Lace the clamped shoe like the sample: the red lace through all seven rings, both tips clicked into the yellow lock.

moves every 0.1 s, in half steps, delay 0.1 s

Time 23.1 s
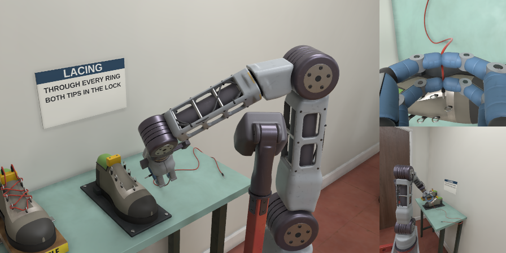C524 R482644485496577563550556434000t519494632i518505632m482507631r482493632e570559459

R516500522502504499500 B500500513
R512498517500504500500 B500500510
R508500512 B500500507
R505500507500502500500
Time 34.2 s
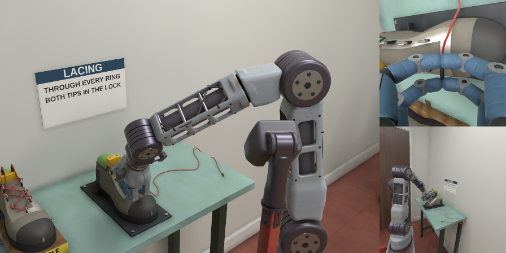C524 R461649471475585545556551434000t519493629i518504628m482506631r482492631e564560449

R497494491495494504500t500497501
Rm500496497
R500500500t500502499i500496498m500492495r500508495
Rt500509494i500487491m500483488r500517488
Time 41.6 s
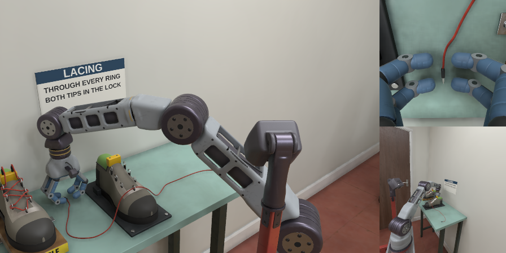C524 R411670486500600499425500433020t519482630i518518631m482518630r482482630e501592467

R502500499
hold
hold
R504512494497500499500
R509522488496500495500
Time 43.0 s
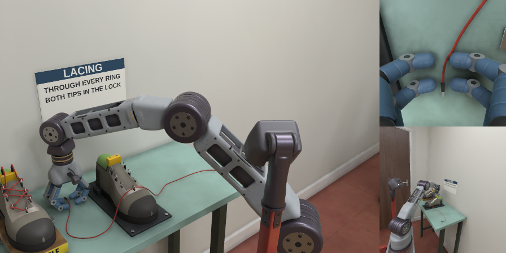C524 R412674484502600497425500434014t519485630i518514631m482516630r482485630e501592467

Rt500503500i500495500m500496501r500504501
Rt500504499i500495500m500495500r500505500
Rt500504499i500495500m500495500r500505500
Rt500504500i500495500m500495500r500505500
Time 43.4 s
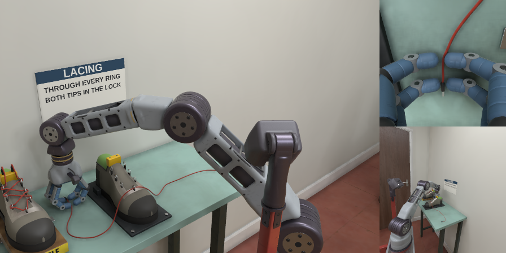C524 R412674484502600497425500434004t519489630i518509631m482511630r482490630e501592467

Rt500504500i500495499m500500501r500500501
Rt500504500i500495500m500501500r500499500
Rt500504500i500494500
Rt500503500i500496499
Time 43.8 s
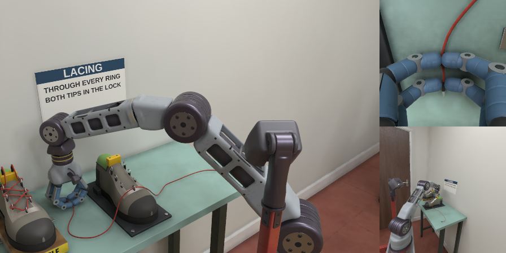C524 R412674484502600497425500434000t519492631i518506632m482510631r482490631e501592467

Rt500506495i500490493m500491495r500509495
Rt500511491i500482486m500483489r500517489
Rt500515488i500477481m500478485r500522485
Rm500480486
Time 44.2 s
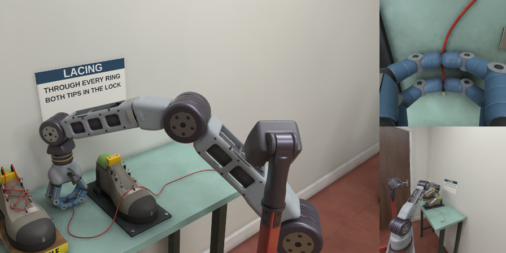C524 R412674484502600497425500434000t519493631i518506631m482508629r482493629e501592467

Ri500478483m500481487r500519487
Ri500477482r500520486
R500496500m500480486
R500488500
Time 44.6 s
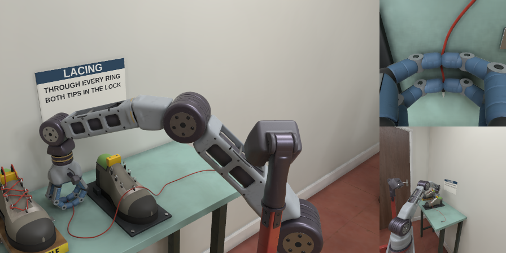C524 R412674484502600497425500434000t519493631i518505631m482508629r482493629e501592467

R500480500
R500476500
R500478500
R500482500
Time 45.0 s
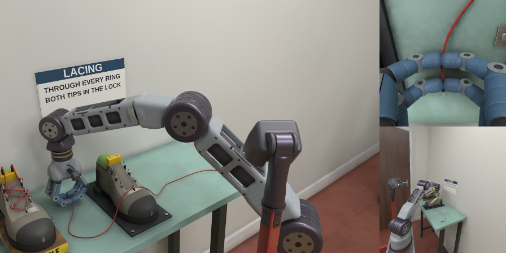C524 R412670484502600497425500434000t519493631i518505631m482508629r482493629e502591467

R500490500
hold
hold
R500496500
R503478497501506502500
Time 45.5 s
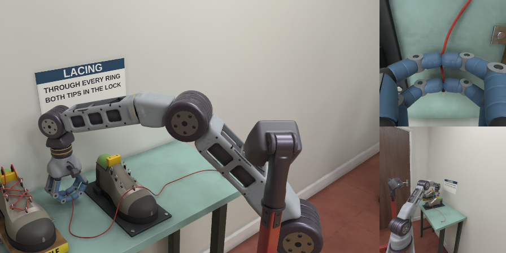C524 R412668484502600497425500434000t519493631i518505631m482508629r482493629e502591467

R507458491499514504500
R521450480500530511500
R532454472498546518500
R540458463497558522500
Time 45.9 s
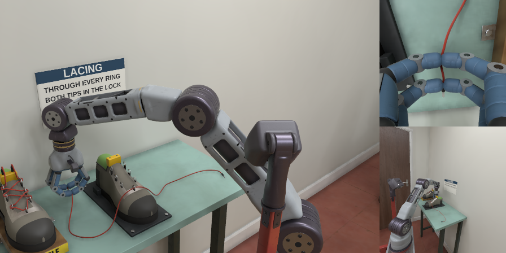C524 R416659481494600497414494449000t519493631i518505631m482508629r482493629e511583464

R543464459496564525500
R544466457494566525500
R545464459492568524500
R544466457488566526500
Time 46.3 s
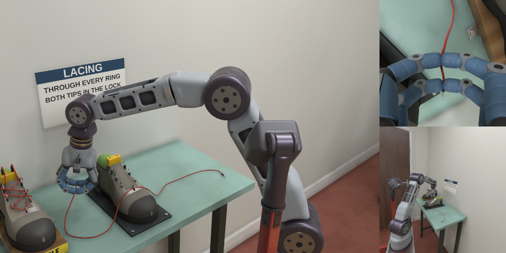C524 R424652472477597500403477493000t519493631i518505631m482508629r482493629e530570458

R544466457486566526500
R544464457484564527500
R545466461481562526500
R547472466480558526500
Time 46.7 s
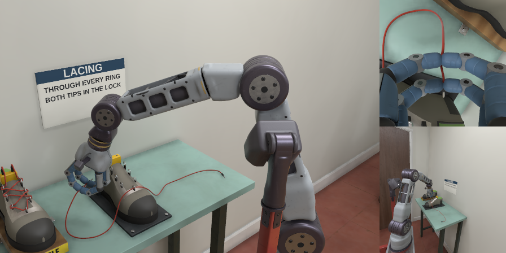C524 R432645464460591504416461539000t519493631i518505631m482508629r482493629e548563453

R550482478481554524500
R549498495486542520500
R548512515490530514500
R538520523494516506500
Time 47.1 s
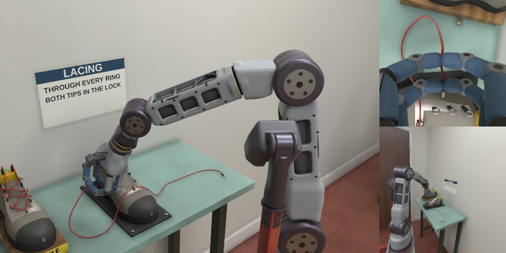C524 R442644462449585509438456566000t519493631i518505631m482508629r482493629e563560451

R525518523
R512512515
hold
hold
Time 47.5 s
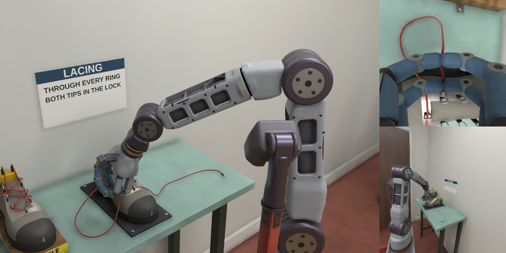C524 R446646466448585509440457568000t519493631i518505631m482508629r482493629e566560451

hold
hold
hold
hold
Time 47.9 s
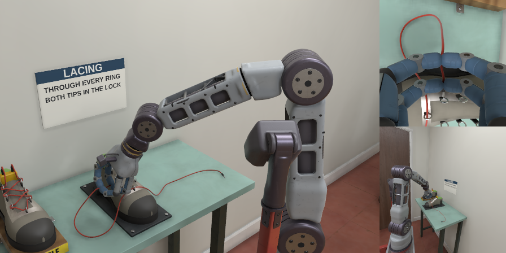C524 R445646466449585509440457568000t519493631i518505631m482508629r482493629e566560451

R502504506504500499500
R507508513505500496500
R510510516
R510510516
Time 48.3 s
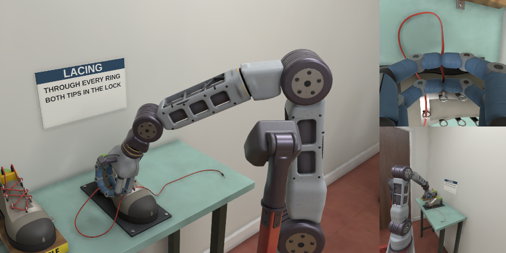C524 R447648468450586511440456567000t519493631i518505631m482508629r482493629e566560452

R509508514
R508506510
R506504506
R504502505
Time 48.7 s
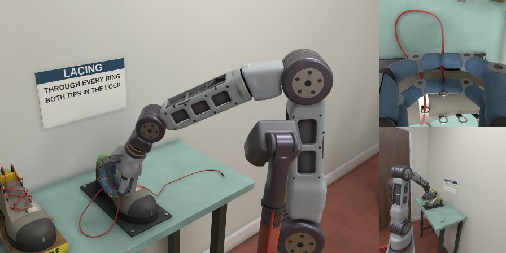C524 R448649470450586511440456567000t519493631i518505631m482508629r482493629e566559452

R503498503502500499500
R503496501503502497500
R501496497504504494500
R501496497506504492500m500480486
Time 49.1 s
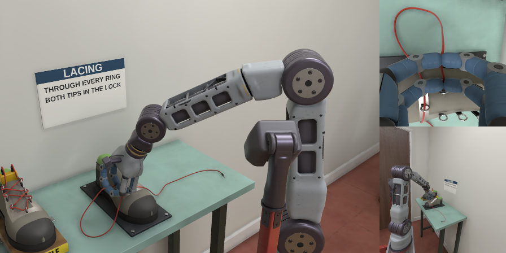C524 R449649470452587513440456567000t519493631i518505631m482508630r482493630e566560452

R500500500512508487500
R499504503519514481500
R498508505524518472500m500479485
R498510507527520469500
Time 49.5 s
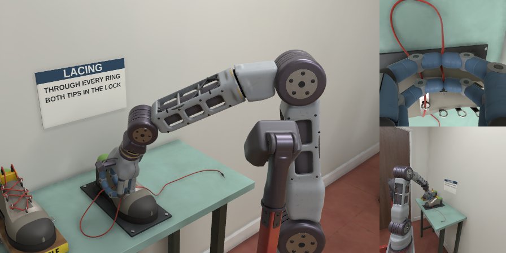C524 R449650471465590526439457567000t519493631i518505631m482508630r482493630e559560451

R500510506529520468500
R500508506526518472500
R500506506522516477500
R499504504517512481500
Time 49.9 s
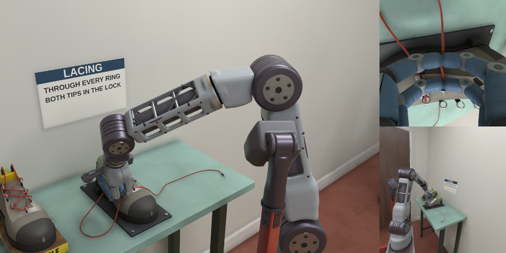C524 R449652473487588545439457567000t519493631i518505631m482507630r482492630e546564449

R501502502511508488500r500521484
hold
hold
hold
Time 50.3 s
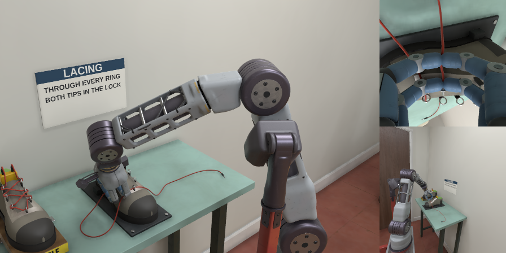C524 R449653473493587549439457567000t519493631i518505631m482507630r482492631e542565448

Rt499512491i500481485m500483487r500517487
Rt499503496i500494493m500494494r500507494
Rt500494499i500506498m500505499r500495499
Rt500492500i500510500m500508500r500493500
Rt500492502i500511501m500508501r500492501
Rt500496501i500506501m500508502r500495501
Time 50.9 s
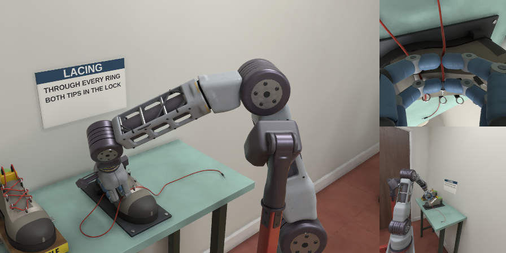C524 R449652473493587549439457567009t519487630i518511630m482511629r482488630e542565448

Rt500499500m500507502
hold
Rm500505502
Rr500501500
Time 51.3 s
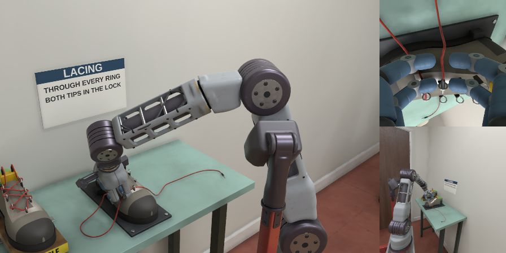C524 R449652473493587550439457567015t518485630i518515630m482515630r482484631e542565448

R502496499498498501500m500504502
R506488498496498501500
R510484499489494506500m500503502
R514486504479490512500m500501501
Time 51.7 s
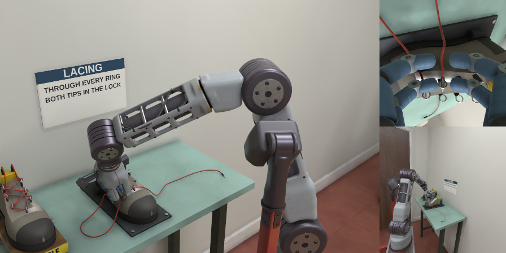C524 R450651472492587548439458567015t518485630i518515630m482518631r482485631e545564449

R518486509470488517500m500500501
R519490510467486520500m500499501
R516492509471486519500
R511494507479490514500m500497499
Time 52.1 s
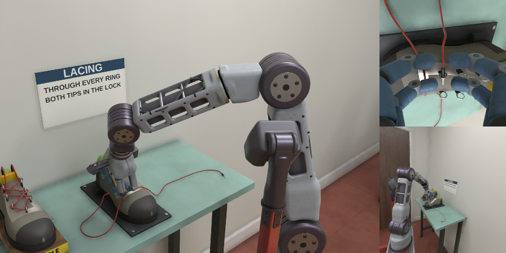C524 R453648473478593529438463569015t518485630i518515630m482518632r482485631e558561452

R505496502489494506500
R502498499496498501500
Rm500499499
R500500500
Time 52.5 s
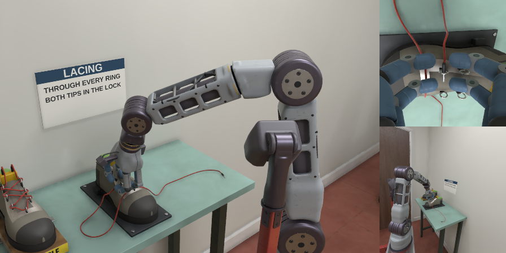C524 R454648474473594522437466569015t518485630i518515630m482515631r482485631e560560452

hold
R499504503494500502500
R498508507487500505500
R498512507487500505500
R498512505
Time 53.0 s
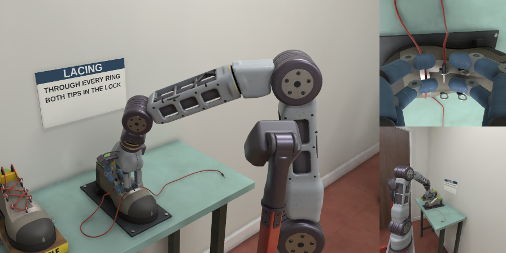C524 R454649474471594517437468571015t518485630i518515630m482515631r482485631e561560453

R496510501497498499500
R498504501
hold
hold
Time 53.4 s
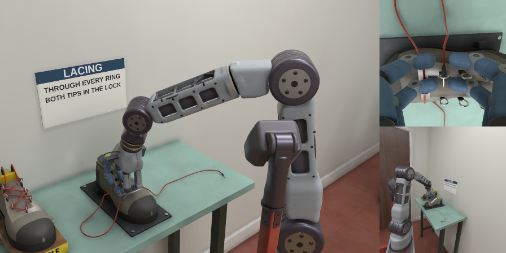C524 R453650475471595514437470571015t518485630i518515630m482515631r482485631e560560453

Rm500499500
Rt500504500i500496500m500496500r500504500
Rt500505500i500495500m500495500r500505500
Rm500495500r500505500
Rt500504500i500495500m500495500r500505500
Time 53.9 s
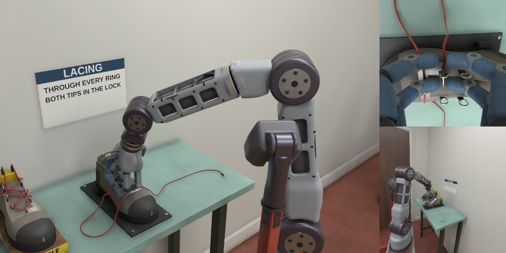C524 R453650475471595515437470571006t518489630i518511630m482511631r482489631e560560453

Rt500503500i500495500m500495500r500505500
Rt500503500i500495500m500495500r500505500
Rt500504500i500495500m500499500r500501500
Rt500504500m500500499
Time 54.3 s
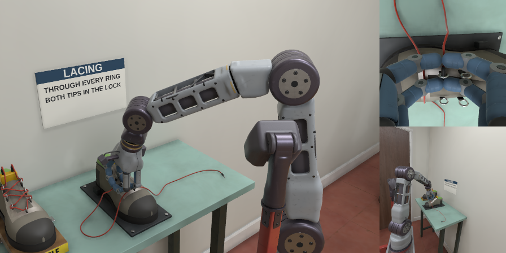C524 R453650475471595515437470571000t518493631i518506631m482507632r482493631e560560453

Rt500501499i500497498m500496497r500504497
hold
Rt500501498i500496497m500494498r500506498
hold
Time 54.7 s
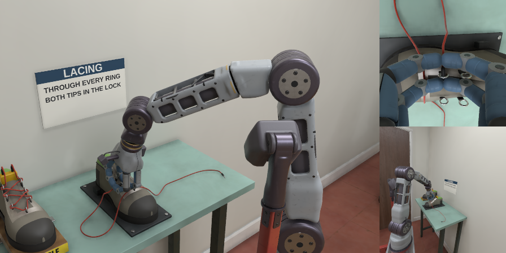C524 R453650475471595515437470571000t518493630i518506630m482508631r482493631e560560453

R500502500504502488500
R499504503513504472500r500505497
R499506504510502462500
R505502509500498464500
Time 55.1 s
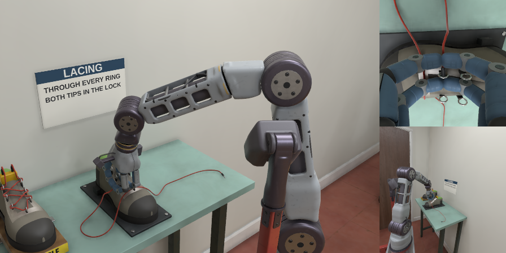C524 R453651475486597520433476571000t518493630i518506630m482507632r482494632e552562453

R508500512494492477500
R510500511497488491500
R514498510498486518500
R515494507498486543500
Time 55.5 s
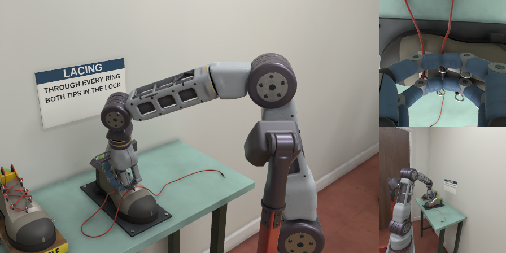C524 R455650477491598517427482566000t518493630i518506630m482507632r482493632e551562454

R518490509502492548500
R515488505509500537500
R515486505510508516500
R519486506506510498500
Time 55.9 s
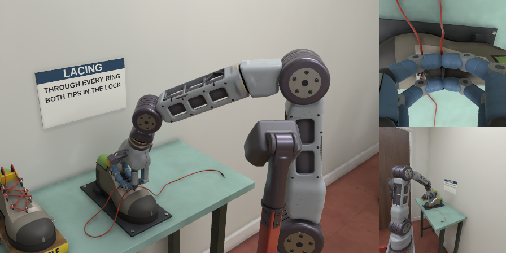C524 R458648478467592521433462564000t518493630i518506630m482507632r482493632e567559452

R515490505504508492500
Ri500497499
R502498499t500501499
hold
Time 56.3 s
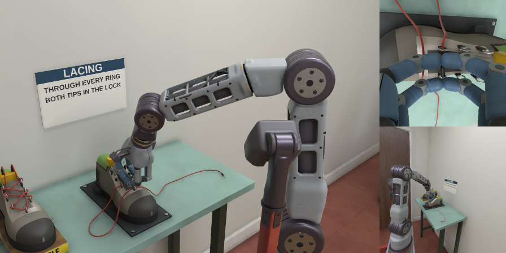C524 R460646479471593524434463566000t518492630i518505630m482507632r482493632e567559452

hold
R501498502i500498498
R507484513503496497500
R514468527509494495500
R522448543516492492500
R528436554520488491500
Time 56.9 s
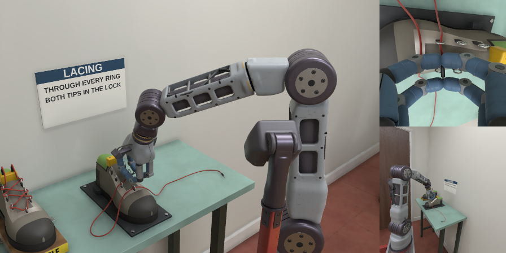C524 R462642483472592526432462562000t518493630i518505630m482507632r482493632e570559452

R532422565523486488500
R535416570527486486500
R537412574529486486500
R539410573529484486500
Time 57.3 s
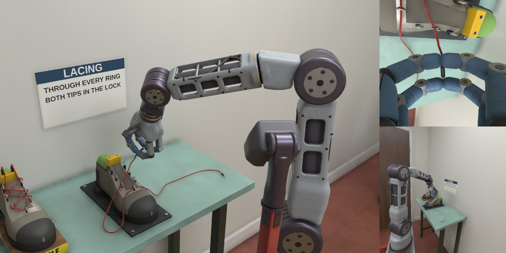C524 R469626496477589539423459548000t518493630i518505630m482507632r482493632e576559451

R537412574527484486500
R539412573527484486500
R539412573529486486500
R539414573529486486500
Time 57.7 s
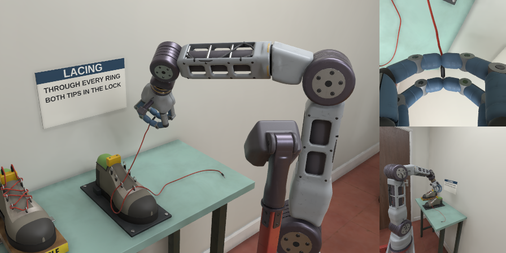C524 R477608512480583553414459531000t518493630i518505630m482507632r482493632e580559449

R536414572530486487500
R535416570528484488500
R532426561523486488500
R527438552519490489500
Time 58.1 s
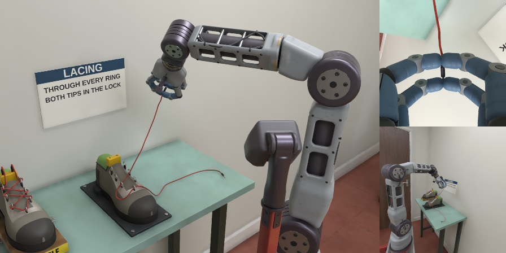C524 R485590527480573565408463513000t518493630i518505630m482507632r482493632e582559448

R520456538516494492500
R513472525511494496500
R499504504500490494500
R487536488490484489500
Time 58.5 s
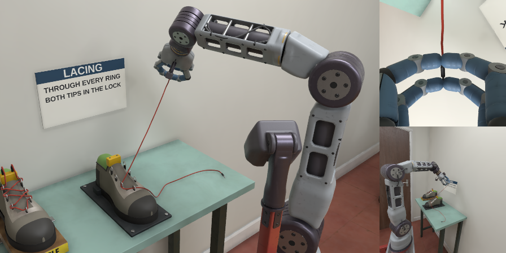C524 R488582534480568571406467505000t518493630i518505630m482507632r482493632e583559447

R476570474481476483500
R471590466474470480500
R465606461468464475500
R462614458467462472500
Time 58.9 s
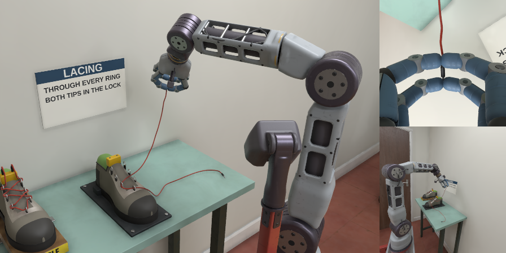C524 R483597528478580556403479492000t518493630i518505630m482507632r482493632e579559449

R461616456467460472500
R461616456465460472500
R468618458465460472500
R475622464465460472500i500498499
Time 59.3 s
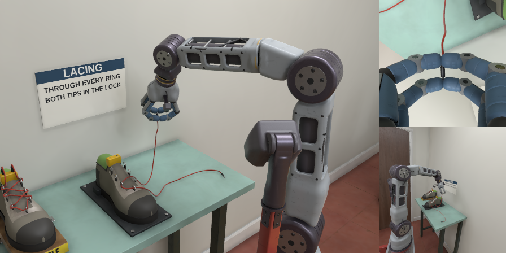C524 R476621518483594530406493468000t518493630i518505630m482507632r482493632e568559456

R487626470467462473500
R499628479470464475500
R502624489473468478500
R499616503474472480500
